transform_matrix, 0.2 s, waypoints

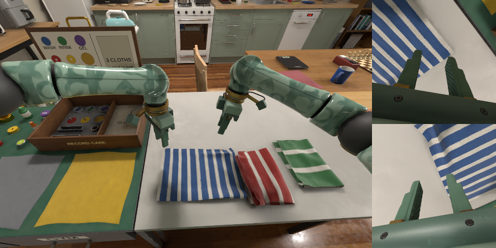R 561 -130 885, -13 19 -97, -97 17 16, 37. L 506 84 881, -13 -1 -99, 80 59 -11, 36. Base. Head 0 46. Camera 182 0 1293, 70 0 -72, 0 -100 0
right matrix: -0.192 -0.973 -0.129 0.561 -0.967 0.165 0.193 -0.130 -0.166 0.161 -0.973 0.885; gripper: 0.037
left matrix: -0.589 0.797 -0.132 0.506 0.805 0.594 -0.006 0.084 0.074 -0.109 -0.991 0.881; gripper: 0.036
base: 0.000 0.000 0.000
head: 0.000 0.800

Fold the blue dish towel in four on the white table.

right matrix: -0.047 -0.993 -0.108 0.558 -0.984 0.027 0.177 -0.117 -0.172 0.114 -0.978 0.890; gripper: 0.040
left matrix: -0.658 0.744 -0.114 0.491 0.750 0.662 -0.007 0.086 0.070 -0.090 -0.993 0.888; gripper: 0.040
